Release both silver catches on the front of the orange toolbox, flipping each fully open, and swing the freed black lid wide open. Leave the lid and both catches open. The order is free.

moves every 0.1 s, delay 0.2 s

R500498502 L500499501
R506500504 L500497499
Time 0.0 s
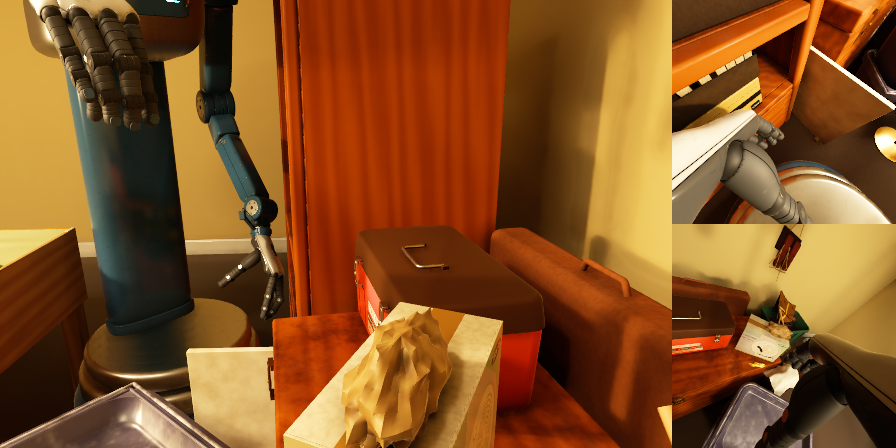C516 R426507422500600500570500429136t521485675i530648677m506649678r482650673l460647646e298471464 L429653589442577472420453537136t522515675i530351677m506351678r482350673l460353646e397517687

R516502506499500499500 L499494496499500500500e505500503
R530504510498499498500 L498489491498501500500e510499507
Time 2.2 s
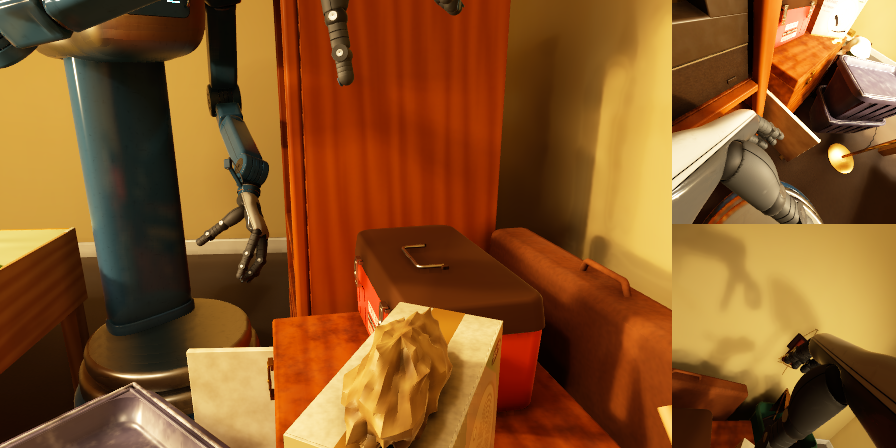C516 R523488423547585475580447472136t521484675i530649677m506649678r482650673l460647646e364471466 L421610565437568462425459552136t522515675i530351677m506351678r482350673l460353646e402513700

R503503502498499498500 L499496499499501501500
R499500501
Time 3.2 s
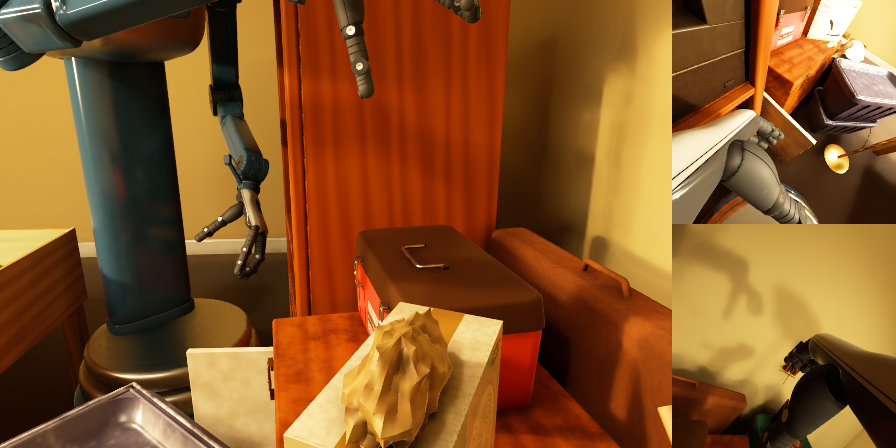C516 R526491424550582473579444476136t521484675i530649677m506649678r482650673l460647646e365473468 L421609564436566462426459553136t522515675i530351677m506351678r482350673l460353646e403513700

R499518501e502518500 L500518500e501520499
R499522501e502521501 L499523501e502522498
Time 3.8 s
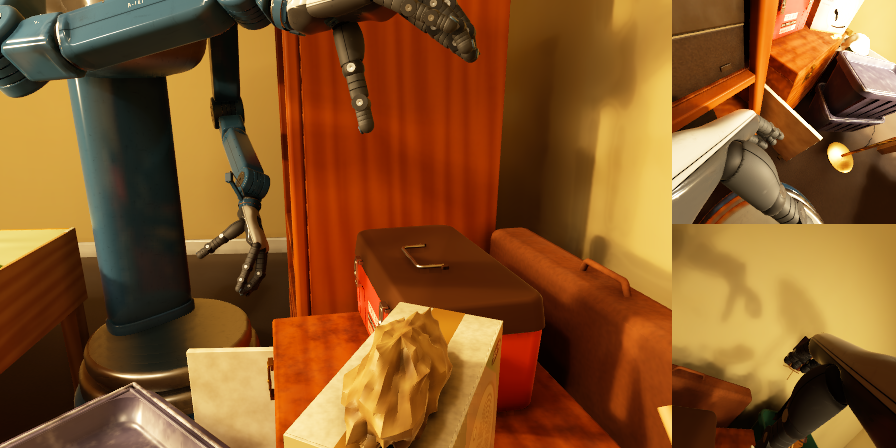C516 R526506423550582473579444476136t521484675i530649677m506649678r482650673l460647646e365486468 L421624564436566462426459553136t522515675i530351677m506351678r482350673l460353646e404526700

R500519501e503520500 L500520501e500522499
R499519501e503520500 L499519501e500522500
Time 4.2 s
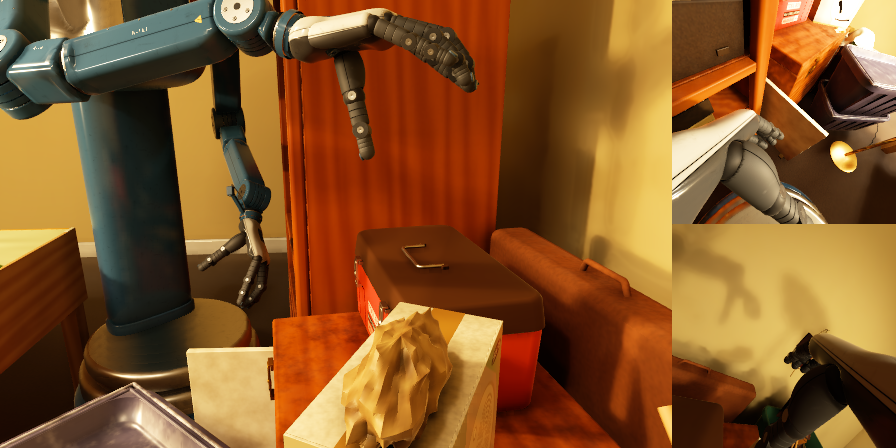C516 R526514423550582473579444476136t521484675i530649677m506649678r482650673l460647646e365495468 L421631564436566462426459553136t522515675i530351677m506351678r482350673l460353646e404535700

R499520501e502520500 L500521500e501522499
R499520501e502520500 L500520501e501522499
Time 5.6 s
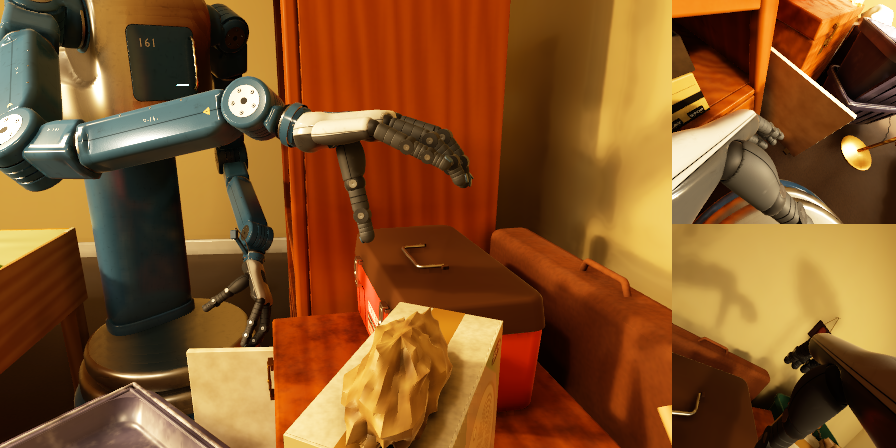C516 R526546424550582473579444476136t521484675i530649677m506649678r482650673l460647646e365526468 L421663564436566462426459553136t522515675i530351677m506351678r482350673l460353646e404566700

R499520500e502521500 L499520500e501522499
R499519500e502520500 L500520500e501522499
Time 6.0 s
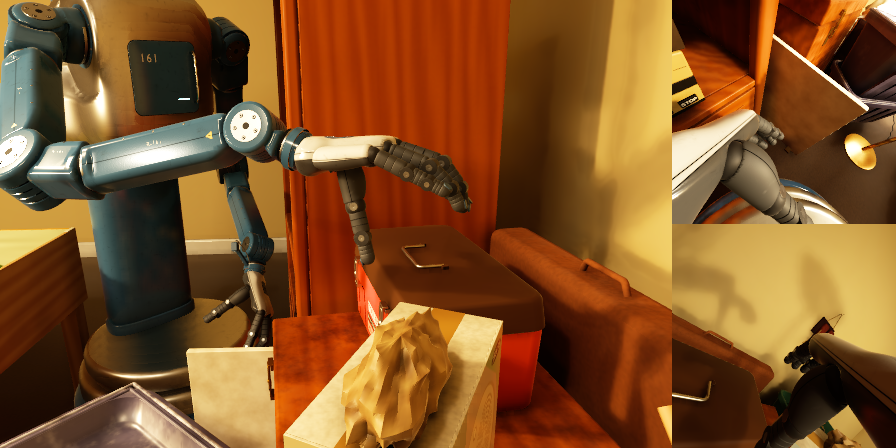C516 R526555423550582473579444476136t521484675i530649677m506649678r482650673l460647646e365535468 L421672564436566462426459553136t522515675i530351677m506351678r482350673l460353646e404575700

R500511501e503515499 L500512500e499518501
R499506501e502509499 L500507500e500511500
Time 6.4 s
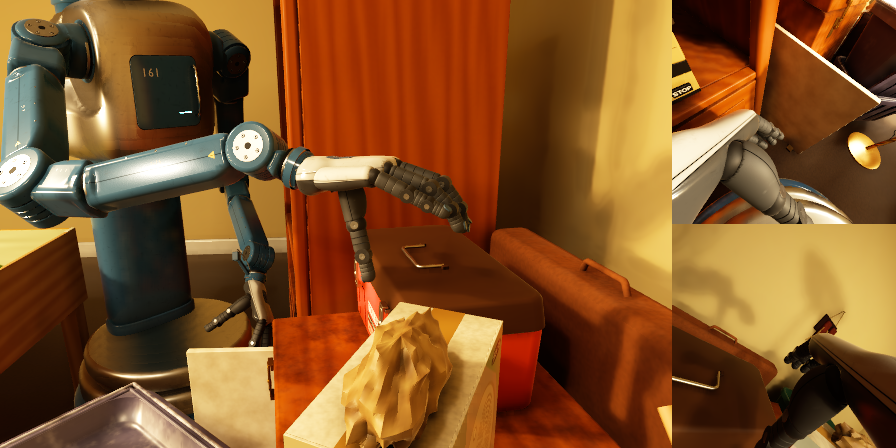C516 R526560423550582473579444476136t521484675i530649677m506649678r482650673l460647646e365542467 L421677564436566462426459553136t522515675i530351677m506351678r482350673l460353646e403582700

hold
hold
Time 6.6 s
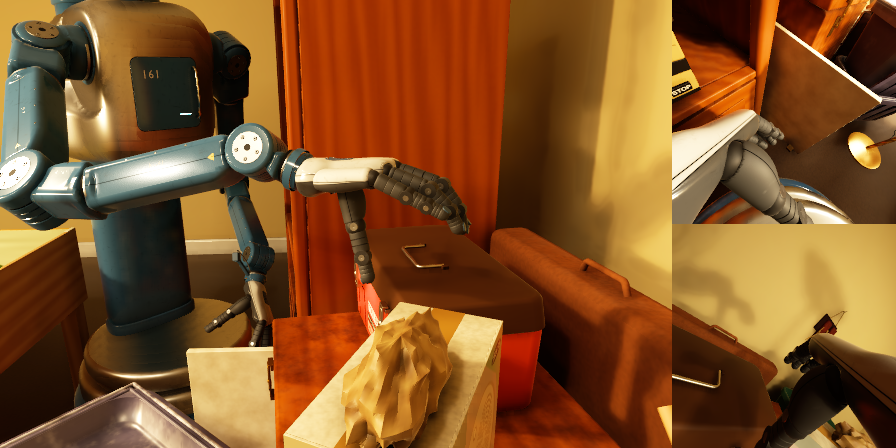C516 R526560423550582473579444476136t521484675i530649677m506649678r482650673l460647646e365542467 L421677564436566462426459553136t522515675i530351677m506351678r482350673l460353646e403582700

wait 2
R500501501
R501503501
R502504502
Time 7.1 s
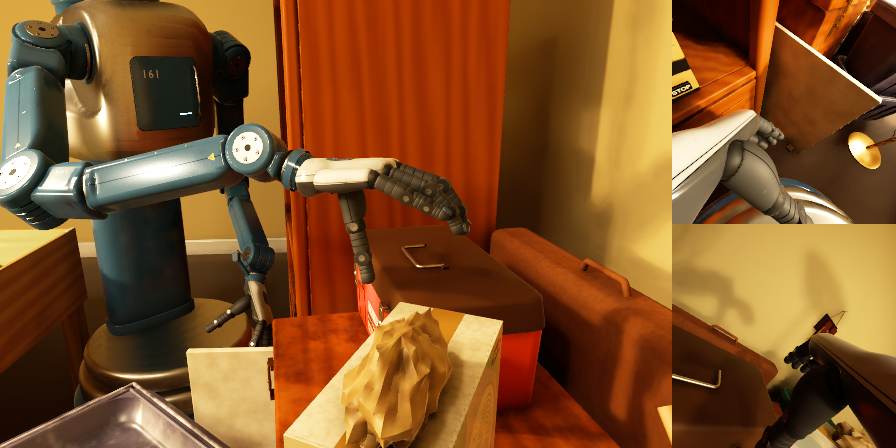C516 R526560423550582473579444476136t521484675i530649677m506649678r482650673l460647646e365542468 L421677564436566462426459553136t522515675i530351677m506351678r482350673l460353646e403582700

R503503501
R502503501
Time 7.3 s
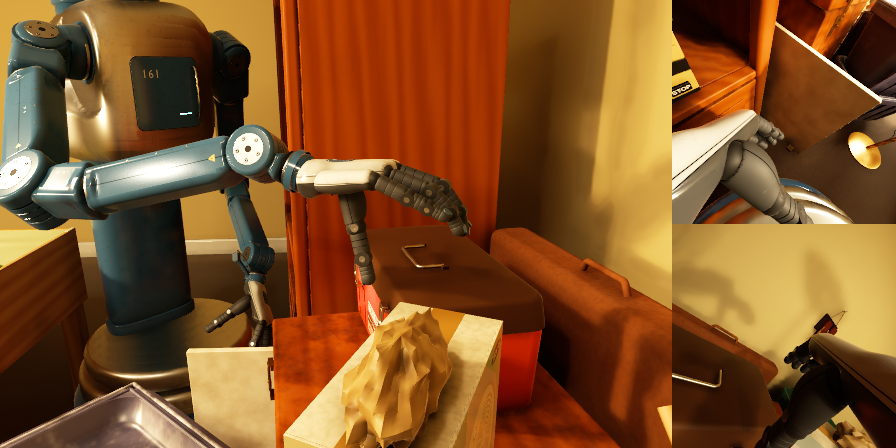C516 R526561424550582473579444476136t521484675i530649677m506649678r482650673l460647646e366542468 L421677564436566462426459553136t522515675i530351677m506351678r482350673l460353646e403582700

R502503501
R502503502
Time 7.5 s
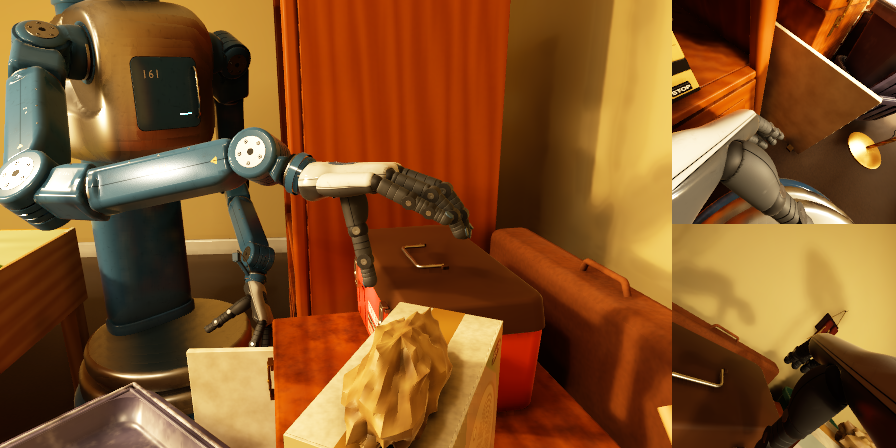C516 R527562424550582473579444476136t521484675i530649677m506649678r482650673l460647646e366543468 L421677564436566462426459553136t522515675i530351677m506351678r482350673l460353646e403582700

R502503501
R502504501
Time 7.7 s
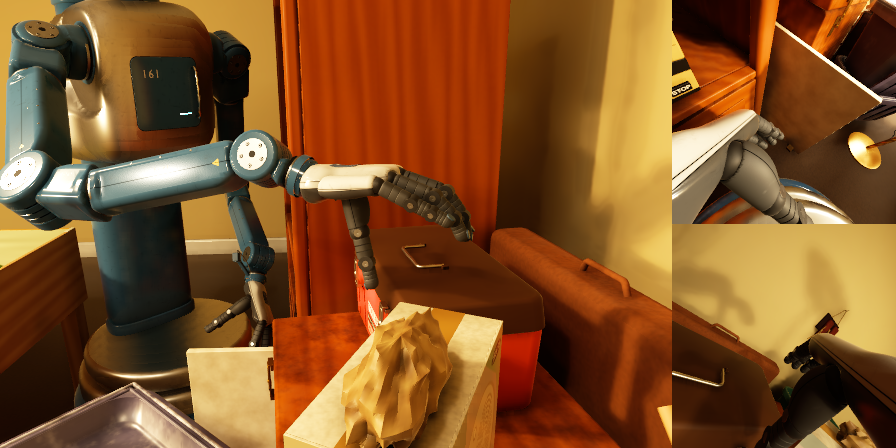C516 R528563424550582473579444476136t521484675i530649677m506649678r482650673l460647646e367543469 L421677564436566462426459553136t522515675i530351677m506351678r482350673l460353646e403582700

R502504501
R502503502
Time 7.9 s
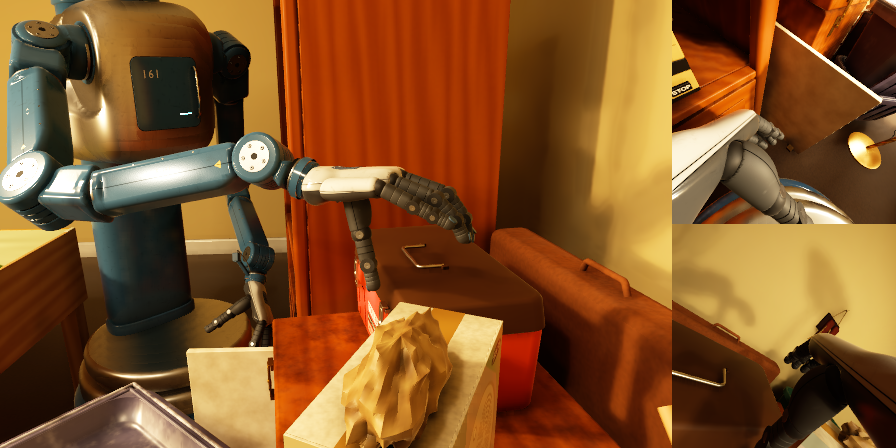C516 R528564424550582473579444476136t521484675i530649677m506649678r482650673l460647646e367543469 L421677564436566462426459553136t522515675i530351677m506351678r482350673l460353646e403582700

R502502501
R502503502
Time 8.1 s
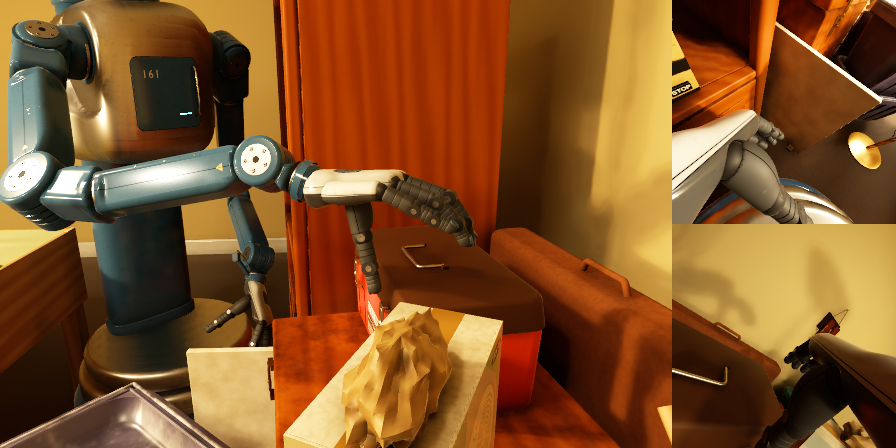C516 R529565424550582473579444476136t521484675i530649677m506649678r482650673l460647646e368543470 L421677564436566462426459553136t522515675i530351677m506351678r482350673l460353646e403582700

R502503502
R502503501
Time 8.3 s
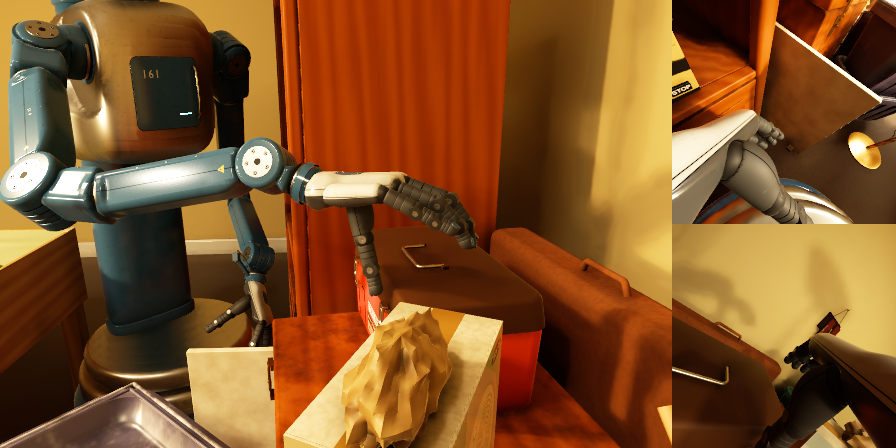C516 R529566424550582473579444476136t521484675i530649677m506649678r482650673l460647646e369544470 L421677564436566462426459553136t522515675i530351677m506351678r482350673l460353646e403582700

R502503500
R502503501
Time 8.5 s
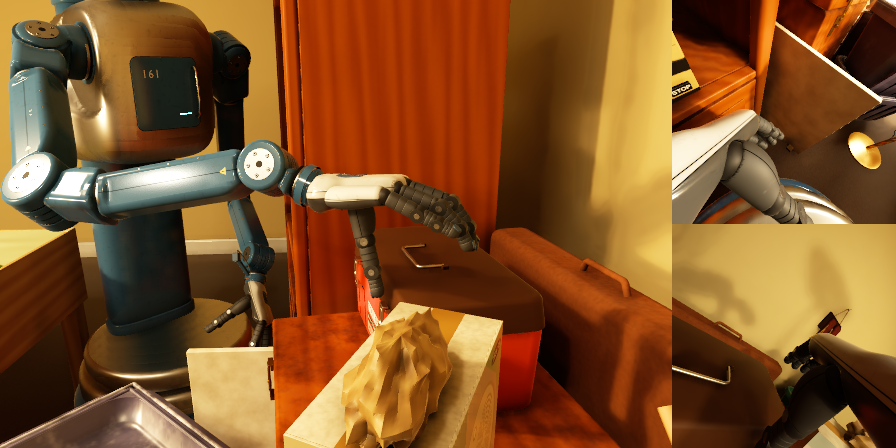C516 R530567425550582473579444476136t521484675i530649677m506649678r482650673l460647646e369544471 L421677564436566462426459553136t522515675i530351677m506351678r482350673l460353646e403582700

R502503502
R502503501
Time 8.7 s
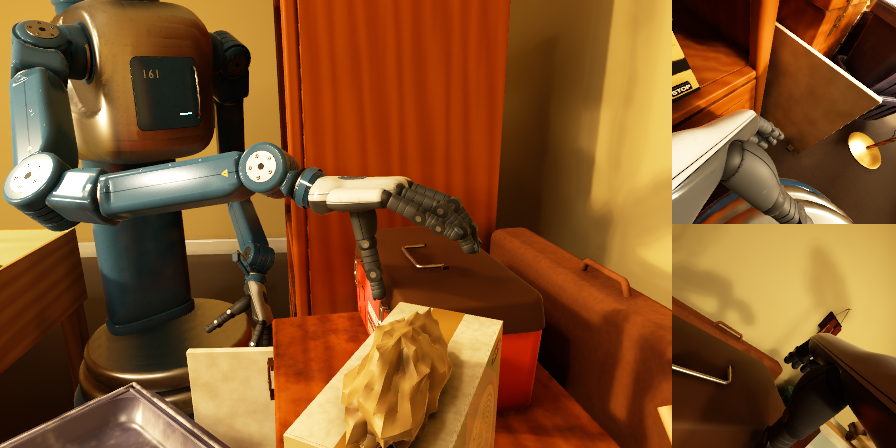C516 R531568424550582473579444476136t521484675i530649677m506649678r482650673l460647646e370544471 L421677564436566462426459553136t522515675i530351677m506351678r482350673l460353646e403582700

R502502501
R503502501
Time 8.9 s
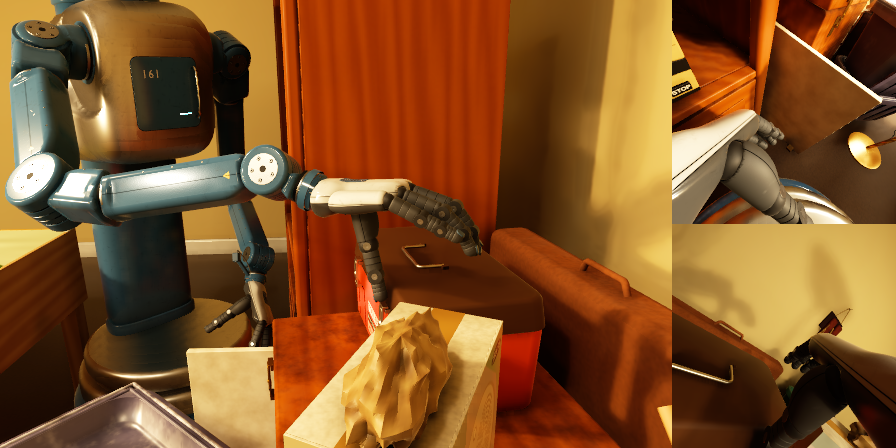C516 R531569425550582473579444476136t521484675i530649677m506649678r482650673l460647646e370544471 L421677564436566462426459553136t522515675i530351677m506351678r482350673l460353646e403582700

R503502501
R499499501
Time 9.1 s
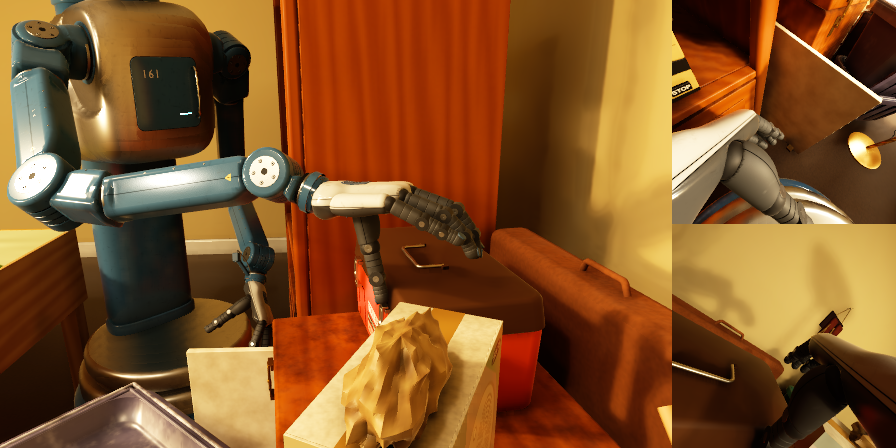C516 R532570425550582473579444476136t521484675i530649677m506649678r482650673l460647646e371544472 L421677564436566462426459553136t522515675i530351677m506351678r482350673l460353646e403582700

hold
hold
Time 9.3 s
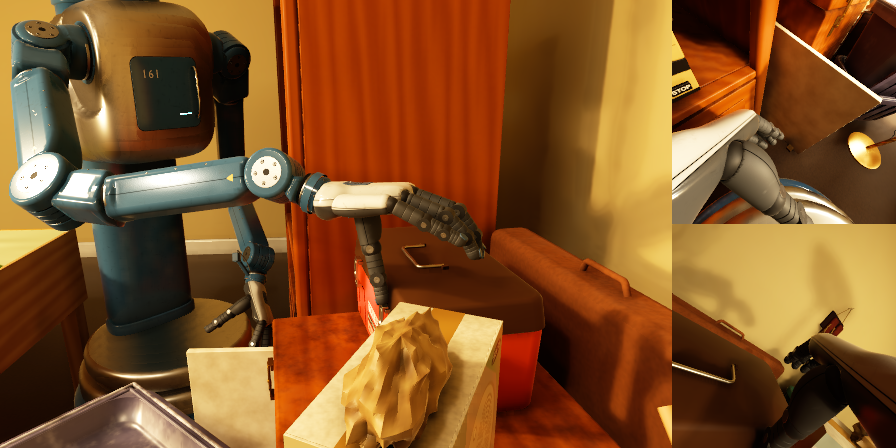C516 R532570425549583473580445476136t520484675i530649677m506649678r482650673l460647646e371544472 L421677564436566462426459553136t522515675i530351677m506351678r482350673l460353646e403582700

Rt501501500
hold
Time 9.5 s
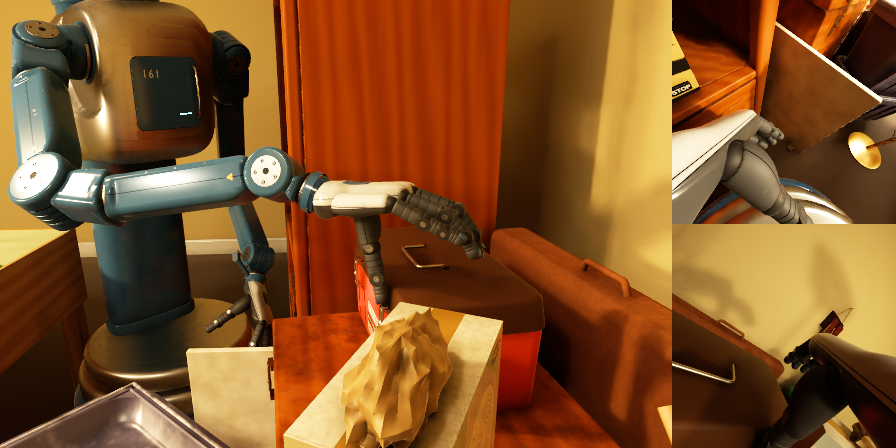C516 R532570425550583473579444476136t521484675i530649677m506649678r482650673l460647646e371544472 L421678564436566462426459553136t522515675i530351677m506351678r482350673l460353646e403582700

hold
Rt502501501
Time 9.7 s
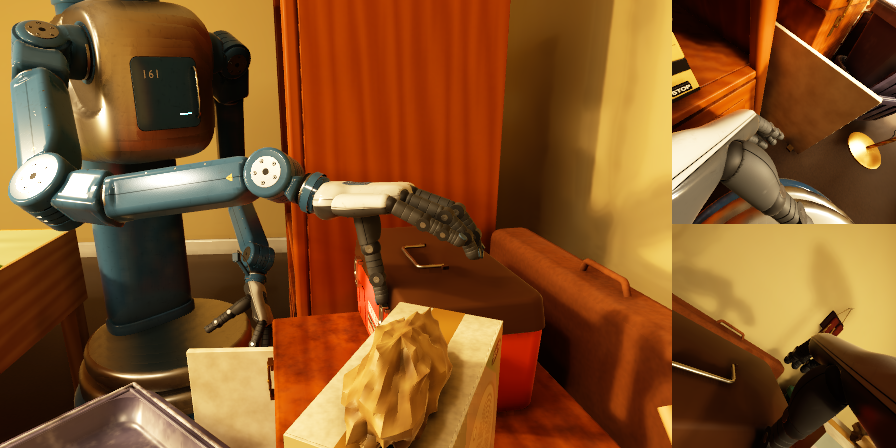C516 R532570425550583473579444476136t521484675i530649677m506649678r482650673l460647646e371544472 L421677564436566462426459553136t522515675i530351677m506351678r482350673l460353646e403582700

hold
R500501500
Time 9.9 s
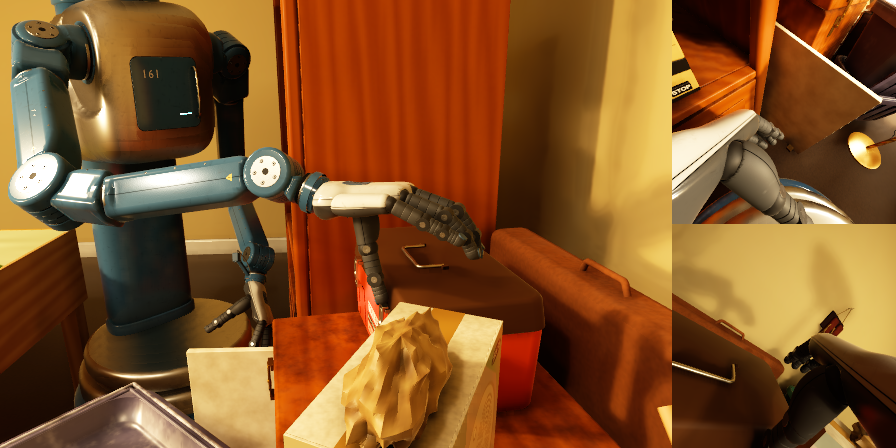C516 R532570425550583473580444476136t521484675i530649677m506649678r482650673l460647646e371544472 L421677564436566462426459553136t522515675i530351677m506351678r482350673l460353646e403582700

R499502500
R497503500t502502501
R495504500
R492504499
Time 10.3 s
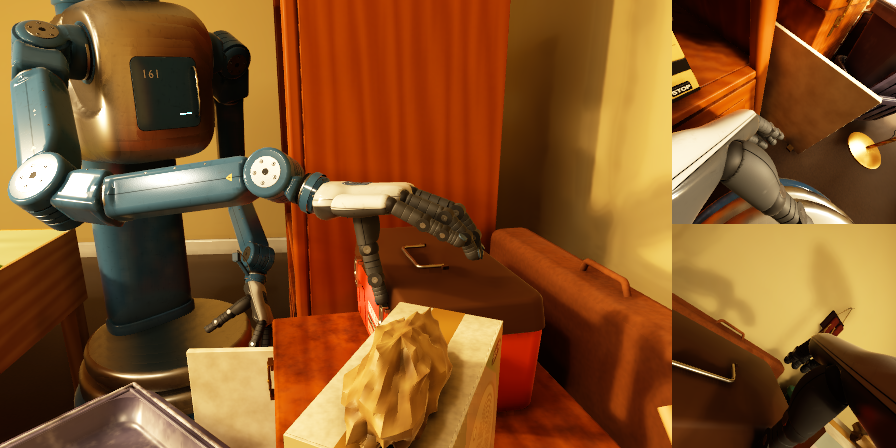C516 R531570425549583474580445476136t522486676i530649677m506649678r482650673l460647646e371544472 L421677564436566462426459553136t522515675i530351677m506351678r482350673l460353646e403582700

R489505498t501498499
R485505498
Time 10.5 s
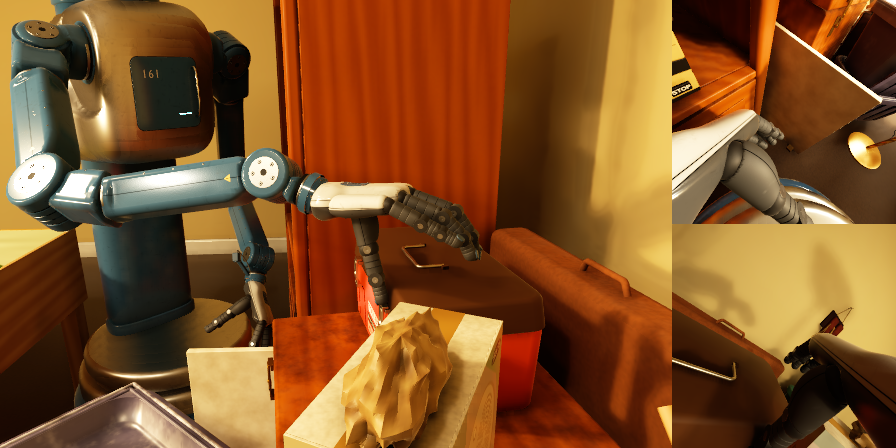C516 R530570425549583474580445476136t522488677i530649677m506649678r482650673l460647646e369545471 L421678564436566462426459553136t522515675i530351677m506351678r482350673l460353646e403582700

R483506498t499494498
R484507498t499494498
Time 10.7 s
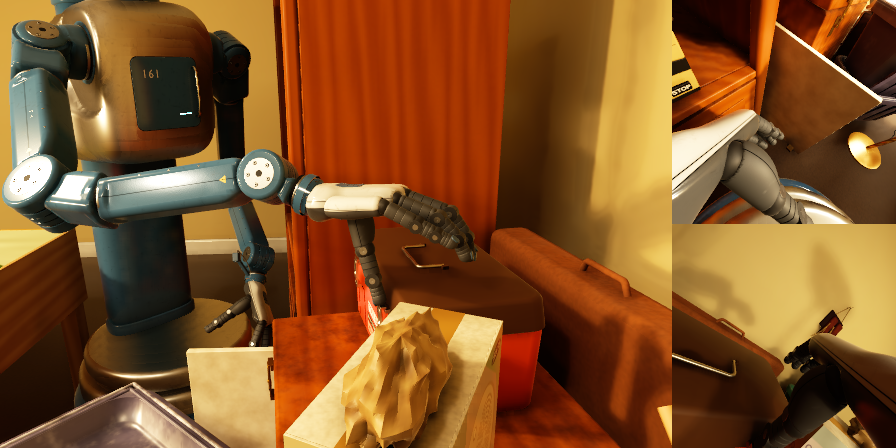C516 R527571424549583473580445475136t522487676i530649677m506649678r482650673l460647646e367546471 L421678564436566462426459553136t522515675i530351677m506351678r482350673l460353646e403582700

R489502499
R497495500501499500500t501498499
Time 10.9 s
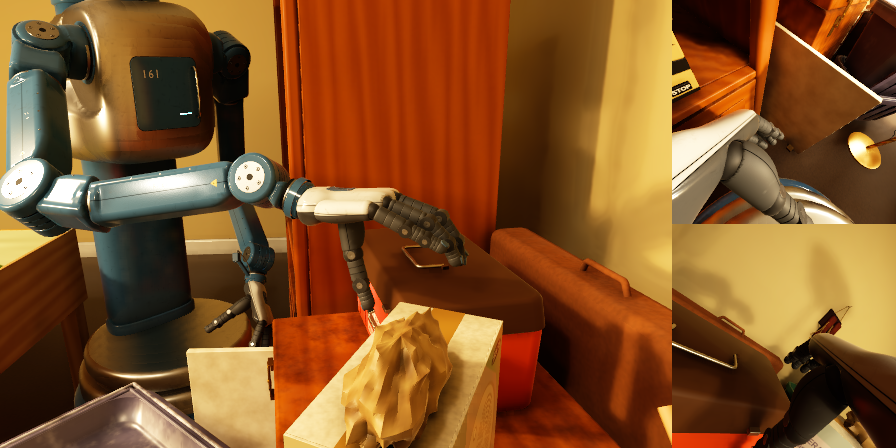C516 R524572424550583473579444476136t521484675i530649677m506649678r482650673l460647646e363547470 L421678564436566462426459553136t522515675i530351677m506351678r482350673l460353646e403582700

R505489502t501500500
R510489502501499499500t500501501
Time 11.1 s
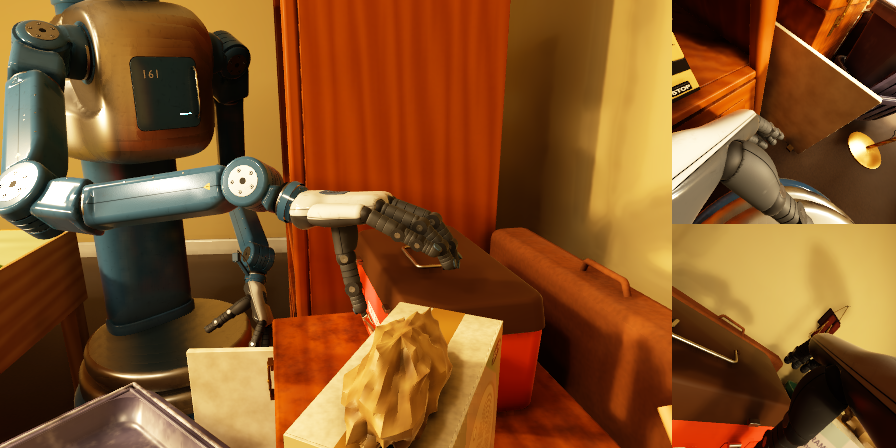C516 R524571423550583474579444476136t522483674i530649677m506649678r482650673l460647646e362547470 L421678564436566462426459553136t522515675i530351677m506351678r482350673l460353646e403582700

R511495502501499499500
R509501501501499498500
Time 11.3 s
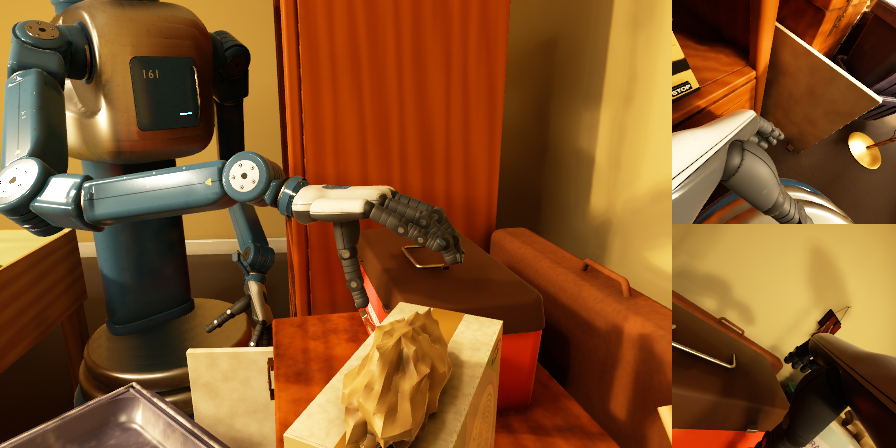C516 R526570424551583475579444476136t522483675i530649677m506649678r482650673l460647646e364545469 L421678564436566462426459553136t522515675i530351677m506351678r482350673l460353646e403582700

R503506501501499497500
R496511501500499496500t500501500
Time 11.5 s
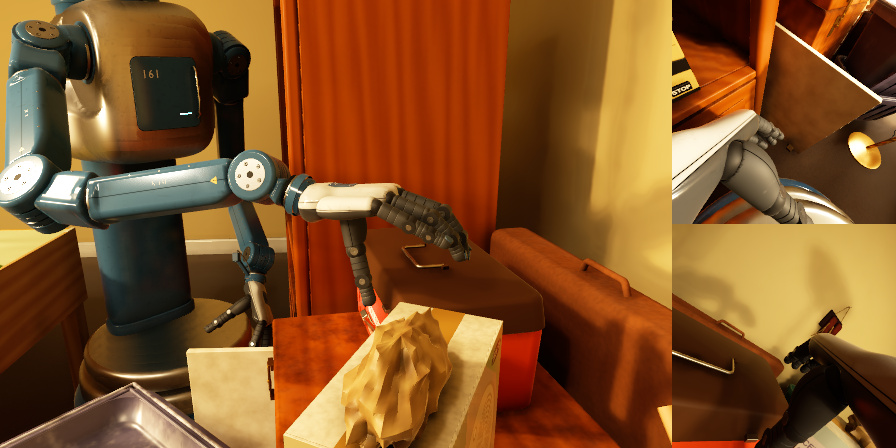C516 R528570424552582476579443476136t522484675i530649677m506649678r482650673l460647646e366544470 L421678564436566462426459553136t522515675i530351677m506351678r482350673l460353646e403582700

R490512501500498494500
R485514501499498492500
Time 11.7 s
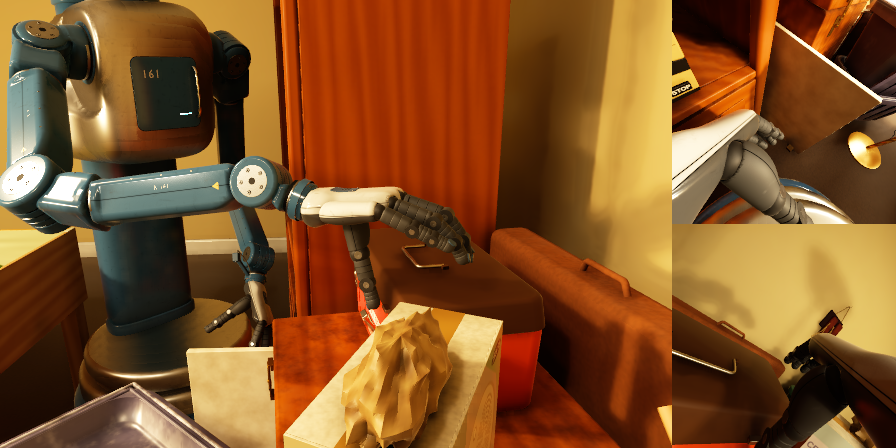C516 R528572424554581477578442476136t522484675i530649677m506649678r482650673l460647646e365546470 L421678564436566462426459553136t522515675i530351677m506351678r482350673l460353646e403582700

R482515500499498490500
R482518501499498490500
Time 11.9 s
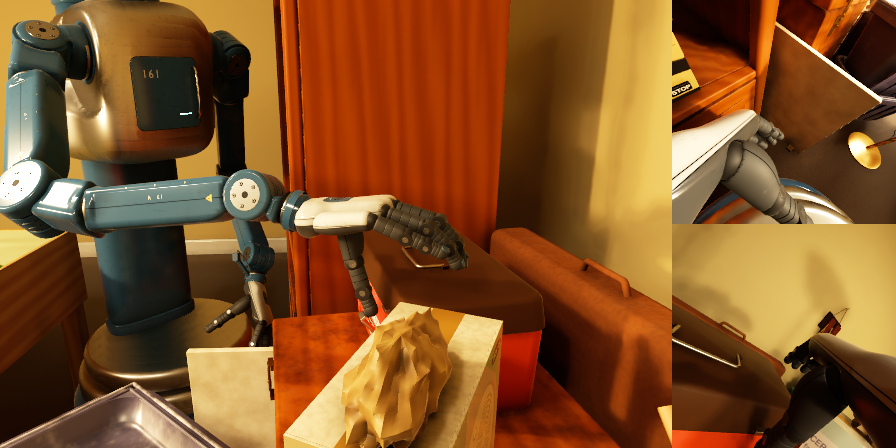C516 R525575424558578477575438478136t522485675i530649677m506649678r482650673l460647646e361549471 L421677564436566462426459553136t522515675i530351677m506351678r482350673l460353646e403582700

R483517501499498489500
R486516502498498488500
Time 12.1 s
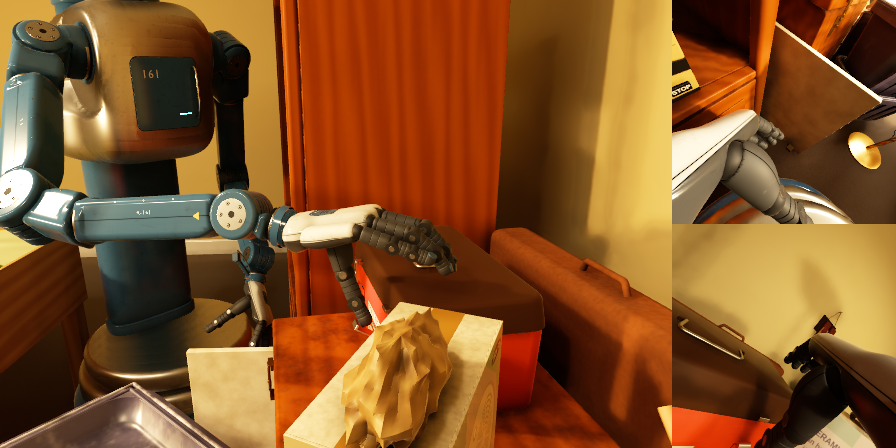C516 R521578424564573477571432479136t522485675i530649677m506649678r482650673l460647646e356553472 L421677564436566462426459553136t522515675i530351677m506351678r482350673l460353646e403582700

R490513502498498490500
R494509501499498493500
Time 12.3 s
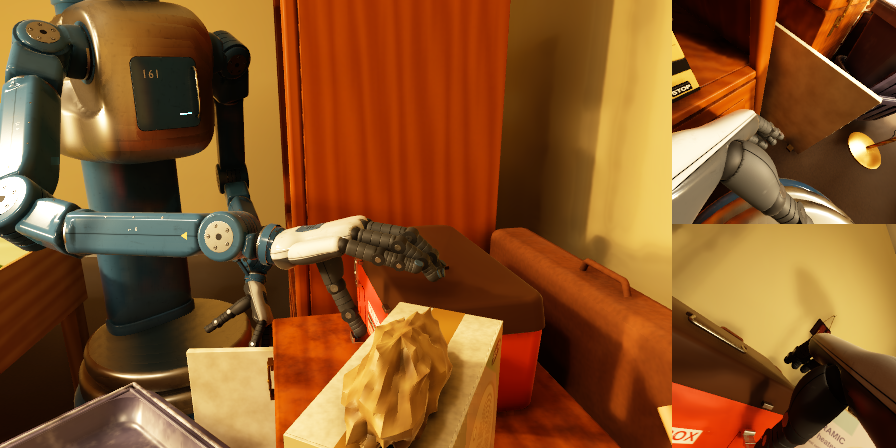C516 R519581424570567478565426481136t522485675i530649677m506649678r482650673l460647646e352556474 L421677564436566462426459553136t522515675i530351677m506351678r482350673l460353646e403582700

R497505501500499495500
R498502501
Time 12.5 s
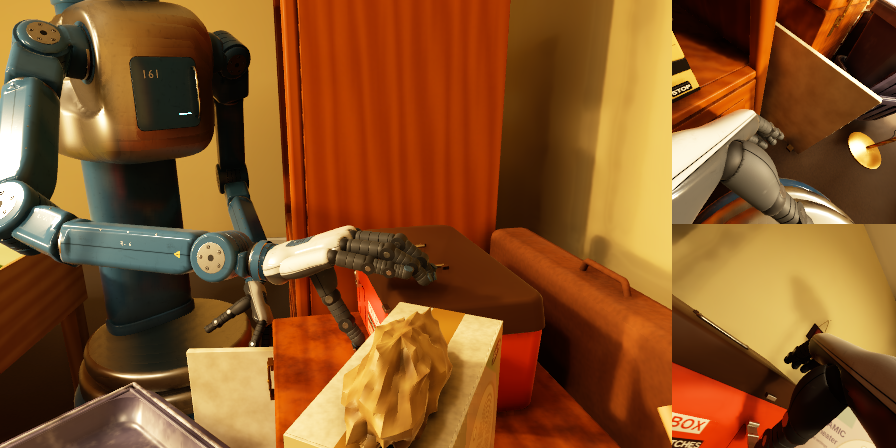C516 R518583424575562478560422483136t522485675i530649677m506649678r482650673l460647646e351557474 L421677564436567462426459553136t522515675i530351677m506351678r482350673l460353646e403582700

hold
Rt500498500
